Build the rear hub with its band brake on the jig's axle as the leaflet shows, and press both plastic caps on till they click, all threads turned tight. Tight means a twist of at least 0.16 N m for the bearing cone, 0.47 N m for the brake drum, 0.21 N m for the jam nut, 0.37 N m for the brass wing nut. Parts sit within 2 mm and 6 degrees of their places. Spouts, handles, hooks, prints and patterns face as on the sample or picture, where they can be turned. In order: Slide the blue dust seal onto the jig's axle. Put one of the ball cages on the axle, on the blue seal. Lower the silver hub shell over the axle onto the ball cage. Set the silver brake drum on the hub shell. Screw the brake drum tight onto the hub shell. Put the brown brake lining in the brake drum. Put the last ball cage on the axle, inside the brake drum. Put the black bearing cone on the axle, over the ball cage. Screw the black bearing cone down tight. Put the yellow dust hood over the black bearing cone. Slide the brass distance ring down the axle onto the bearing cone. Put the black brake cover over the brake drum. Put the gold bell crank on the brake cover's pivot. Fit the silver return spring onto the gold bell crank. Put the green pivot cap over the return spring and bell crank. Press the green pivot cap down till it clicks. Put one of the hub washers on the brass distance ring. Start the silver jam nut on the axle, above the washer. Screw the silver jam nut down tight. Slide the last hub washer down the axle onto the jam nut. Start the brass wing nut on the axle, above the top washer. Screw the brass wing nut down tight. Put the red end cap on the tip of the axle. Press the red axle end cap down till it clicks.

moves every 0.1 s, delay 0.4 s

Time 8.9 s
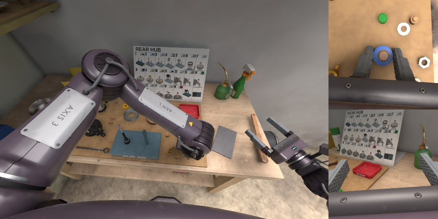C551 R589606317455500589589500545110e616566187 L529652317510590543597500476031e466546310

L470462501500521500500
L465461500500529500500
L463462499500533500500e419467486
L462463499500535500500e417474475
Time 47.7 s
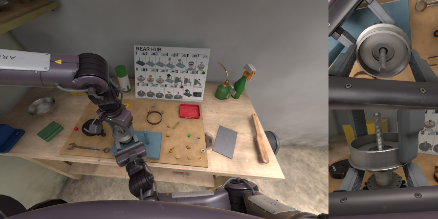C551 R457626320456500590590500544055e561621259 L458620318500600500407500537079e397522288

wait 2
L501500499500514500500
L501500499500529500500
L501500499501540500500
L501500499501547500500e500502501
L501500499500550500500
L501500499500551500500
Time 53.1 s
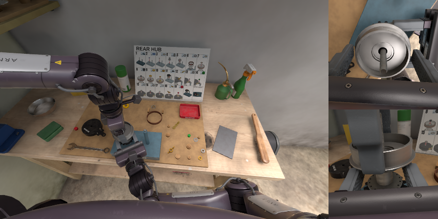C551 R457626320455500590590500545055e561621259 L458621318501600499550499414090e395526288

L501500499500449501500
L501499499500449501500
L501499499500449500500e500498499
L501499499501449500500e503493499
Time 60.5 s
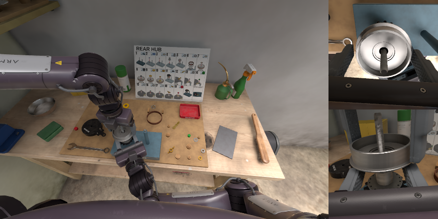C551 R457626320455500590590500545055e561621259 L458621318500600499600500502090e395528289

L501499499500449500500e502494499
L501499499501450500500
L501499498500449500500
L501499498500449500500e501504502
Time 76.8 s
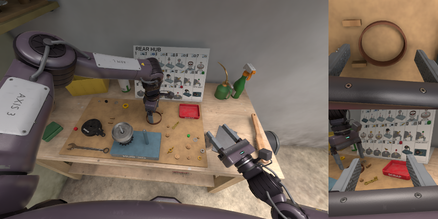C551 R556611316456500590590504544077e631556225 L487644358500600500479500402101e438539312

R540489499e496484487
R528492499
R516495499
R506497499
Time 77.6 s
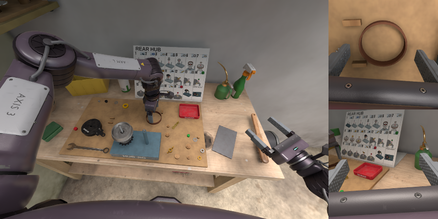C551 R589604316456500590590500544110e628540214 L487644358500600500479500402101e438539312

hold
R497499499
R496499499 L497500498
hold
L498499499
hold
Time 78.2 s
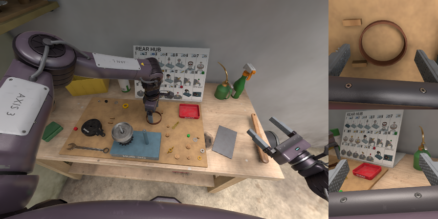C551 R589604316456500590590500544110e629540214 L487644358500600500479500402101e438539312

hold
L499505500
L498512500
L498517500e502519503
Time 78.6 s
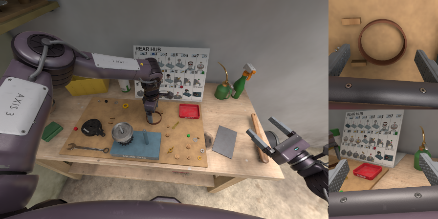C551 R589604316456500590590500544110e629540214 L486644358500600500479500402101e438539312

L498517500
L498514499
R499500499 L499508498
L499504498
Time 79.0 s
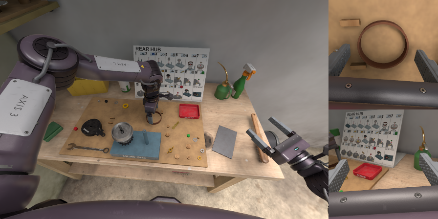C551 R588604316456500590590500544110e629540214 L486649358500600500479500402101e438543313

L499501499
hold
hold
L499499499500499500484
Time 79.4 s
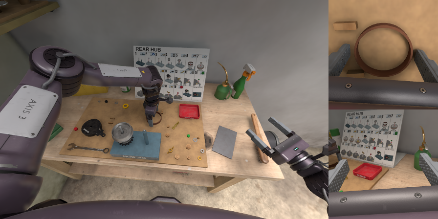C551 R589604316456500590590500544110e629540214 L486654358500600500479500402101e439546313

hold
hold
hold
hold
hold
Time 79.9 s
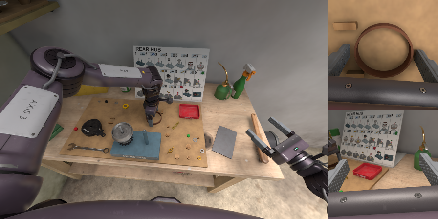C551 R589604316456500590590500544110e629540214 L486654358500600500480500402099e439546313

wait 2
L498494499501500500497
L497486497
L494474492
L490465486
L486458481
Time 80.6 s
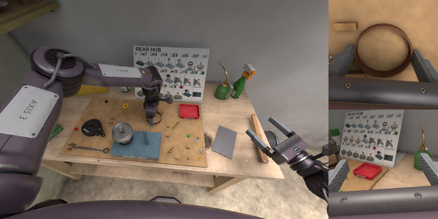C551 R589604316456500590590500544110e629540214 L486654358500600500480500402088e438546313

L484456477499500500500
L484456476
L483457475
L482457474
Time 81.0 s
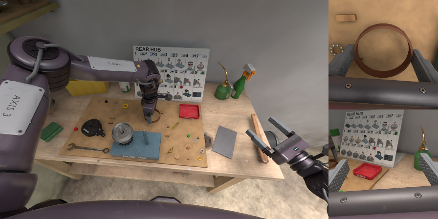C551 R588604316456500590590500544110e629540214 L483641354500600501480501402088e429536310

L481458473
L480459472e478474476
L479462471e480472473
L476467467e478475469
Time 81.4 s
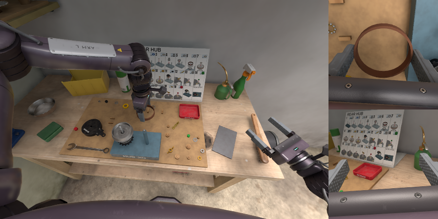C551 R589604316456500590590500544110e629540214 L476622344500600501480500402088e417526303

L474475464e475481468
L475490465e475494474
L478504469
L485511480
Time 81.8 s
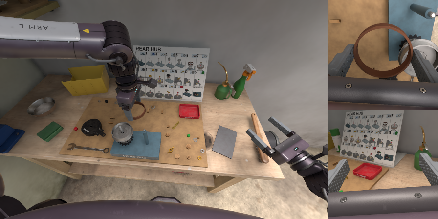C551 R589604316456500590590500544110e629540214 L468605332500600501479501402088e405514291

L493511492
L498507497
hold
hold
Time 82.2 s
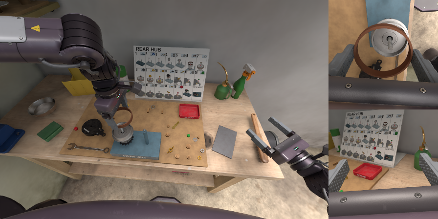C551 R589604316456500590590500544110e629540215 L458602319500600500480500402088e395515282

hold
L499505499
L499512499
L499518499
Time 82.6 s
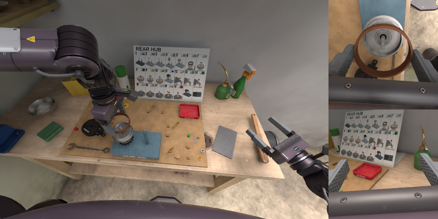C551 R589604316456500590590500544110e629540214 L457605318499600500480500402088e395516282

L498521500
L498517499
L499511499
L499507499
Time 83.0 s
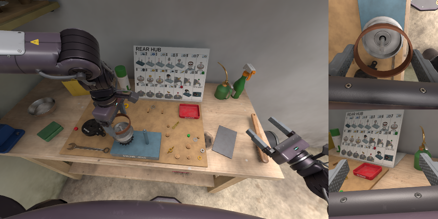C551 R589604316456500590590500544110e629540214 L457608318500600500480500402088e395517284

L499506499
R499499499 L499504499
L499503499
L499502499
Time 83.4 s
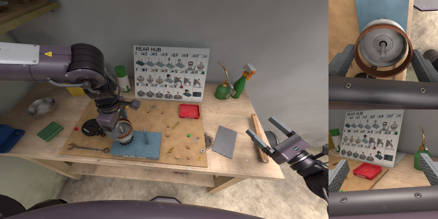C551 R589604316456500590590500544110e629540214 L457615318499600500480500402088e396520286

hold
hold
L499503499
L499506499
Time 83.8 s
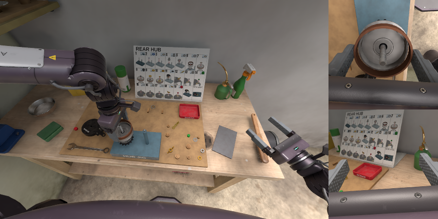C551 R589604316456500590590500544110e629540214 L457617318500600500480500402088e396521287

L499508499
L499508499500500500511e505500504
hold
hold
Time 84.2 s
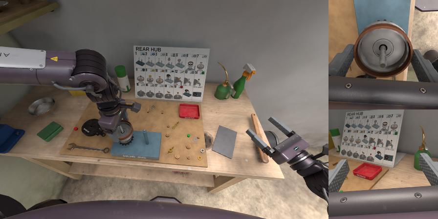C551 R589604316456500590590500544110e629540214 L457619318499600500480500402088e396521287

hold
hold
hold
hold
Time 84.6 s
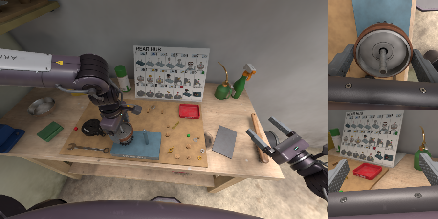C551 R589604316456500590590500544110e629540214 L457621318499600500480499402088e397521288

hold
L499494499
L499486499
L499478499
L499473499500501500460
L501470503500500500460
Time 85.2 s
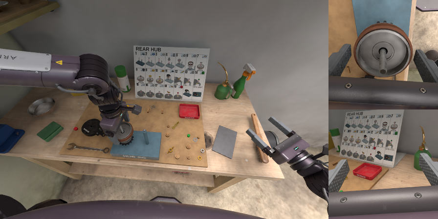C551 R589604316456500590590500544110e629540214 L457621318499600500480499402099e396521287

L504471510500499500460
L511480525500498500500
L517491538500497500500e530490520
L519504545500495500460e535496526
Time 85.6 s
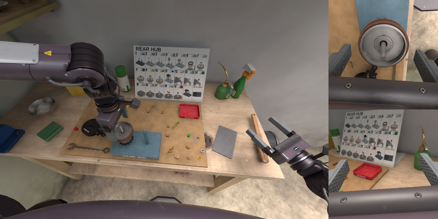C551 R589604316456500590590500544110e629540214 L457611318499600500479500402099e396517284

L519514545500494500468e535505528
L518522541500494499500e534512528
L516527538501494499500
L514530537501494500500
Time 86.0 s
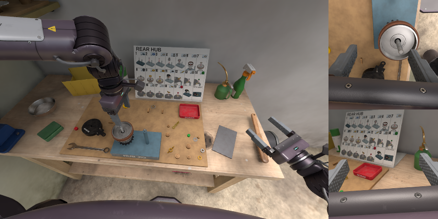C551 R589604316456500590590500544110e629540215 L463604331499600499483499401066e407514291

L514532536501494500500
L515534535501494500500
L515534535501494500500
L514536534501493500500e536539517
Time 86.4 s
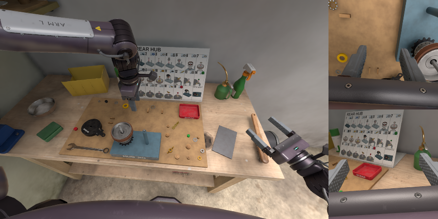C551 R589604316456500590590500544110e629540214 L471614349500600499492499400041e421520302

L512536532501494499500e537544514
L510536528501495499500e538544509
L509533524501496500500e542541505
L505525515e533532501
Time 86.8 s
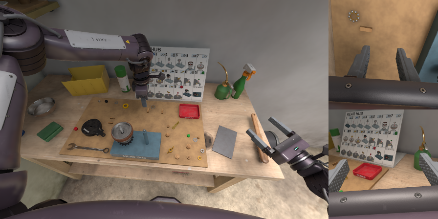C551 R589604316456500590590500544110e629540214 L478628365499600499502499400041e437533311

Re501501501 L502515506e520521499
L499507501e510509499
Le505503500
hold
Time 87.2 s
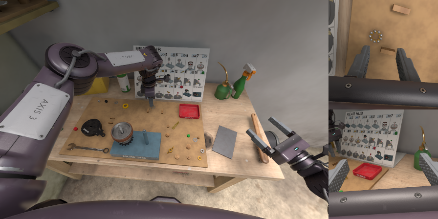C551 R589603316456500590590500544110e628540213 L483643377500600499509499400041e453549313

hold
hold
hold
hold
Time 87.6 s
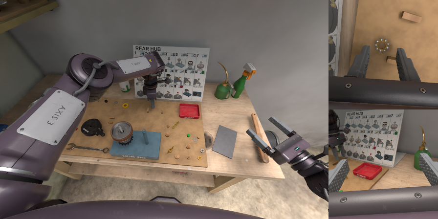C551 R588603316456500590590500544110e628539213 L484645378500600499509499400041e454550313

L498500497
hold
hold
hold
L499504499
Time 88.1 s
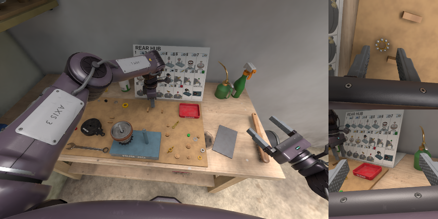C551 R588603316456500590590500544110e628539213 L484645378500600499509499400041e454550313

L498509500501500500500
L498513499e507518499
L497513499e508518499
L498511498
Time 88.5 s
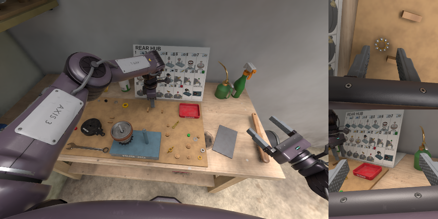C551 R588603316456500590590500544110e628539213 L484645378500600499509499400041e454550313

L499506498
L499503498
hold
hold
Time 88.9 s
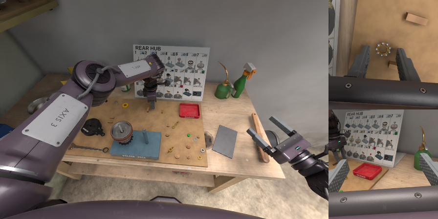C551 R588603316456500590590500544110e628539213 L483651379500600500509500400041e455556312

L499500498500499500485
hold
hold
L498499497
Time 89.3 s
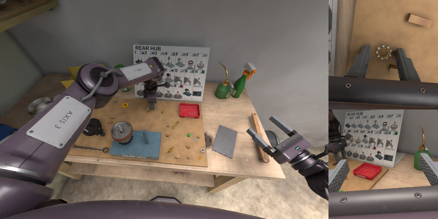C551 R588603316456500590590500544110e628539213 L483653379500600500509500400041e456556312

hold
hold
hold
L498499498500500499497
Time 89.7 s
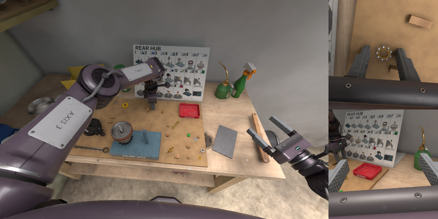C551 R588603316456500590590500544110e628539213 L484653379500600500510500400035e456557312

hold
hold
hold
hold
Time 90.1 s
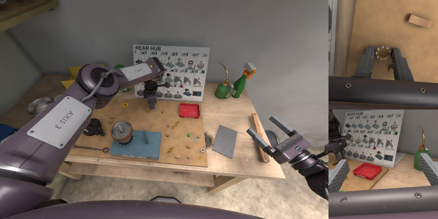C551 R588603316456500590590500544110e628539213 L483653379500600500510500400028e456557312

hold
L499498497
hold
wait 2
L499493498500500500497
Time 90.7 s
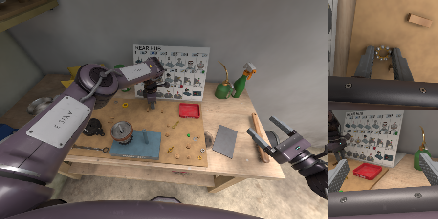C551 R588603316456500590590500544110e628539213 L483653379500600500510500400028e455556312

L498485497
L494472492500496500500
L490461486500490500500
L489454481500481500500
L489452477500474500500
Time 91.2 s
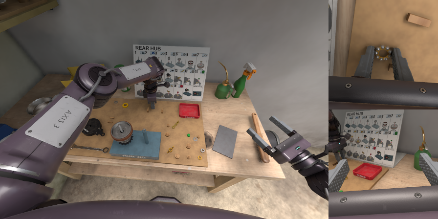C551 R588603316456500590590500544110e628539213 L484651379500600500509500400028e454554313

L490451477500470500500e471467492
L491451477500469499500e477463489
L491452474499468499500e481462486
L490454472499468500500e482462482
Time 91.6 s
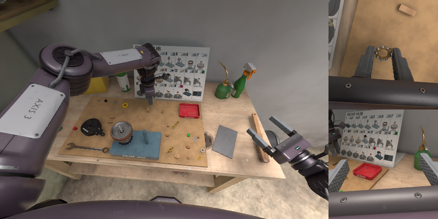C551 R588603316456500590590500544110e628539213 L480634373500600501530501405028e438540312

L487457469499468500500e482462479
L486461465499468500500e479466476
L484469460500468500500e475473475
L483476455500468500500e472479473
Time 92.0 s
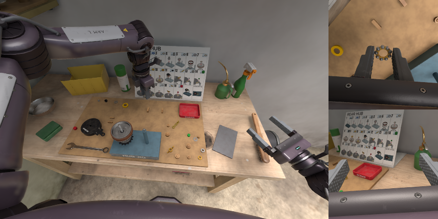C551 R589603316456500590590500544110e628539213 L477612363501600501570500429028e427523306

L482484452499468499500e471484472
L481492450499469500500e469493475
L480500449499469500500e468502478
L481506451500470500500e471502476
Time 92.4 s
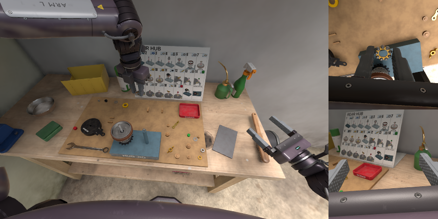C551 R589603316456500590590500544110e628539213 L471597347500600502595501470028e415511294

L484515458500477500500e477504481
L488521466499485500500
L492520480499492500500
L496515492
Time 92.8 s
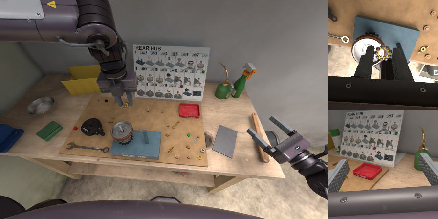C551 R589603316456500590590500544110e629539213 L463594326500600502599500516028e400509282

L498508498
hold
hold
hold
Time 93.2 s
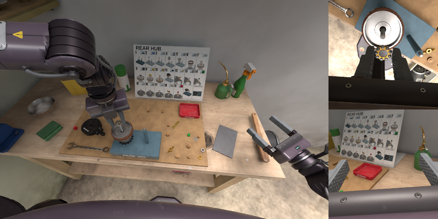C551 R589602316456500590590500544110e629539214 L459602314499600502593500536028e395513280

hold
hold
L499500501
hold
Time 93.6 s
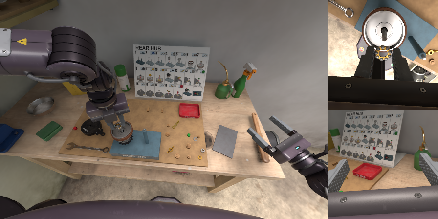C551 R589603316456500590590500544110e629539213 L458603314499600501593500535028e395513280

hold
hold
L498501502
L496502506
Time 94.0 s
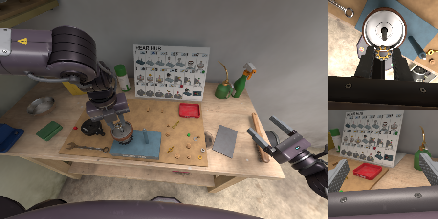C551 R589603316456500590590500544110e629539213 L458604314499600501593500535028e395513280

L495503509
L495503508500499500500
L497504504
L499505501
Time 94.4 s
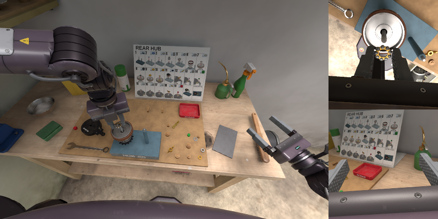C551 R589603316456500590590500544110e629539213 L458604316499600501594500535028e395514281

L499505499
L499505499
L499506499
L499507499
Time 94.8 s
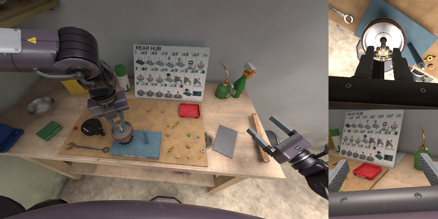C551 R589603316456500590590500544110e629539213 L457606318499600501593500536028e396515282

L499512498
L499517498e503504506
L499519499
L499518499e500511509
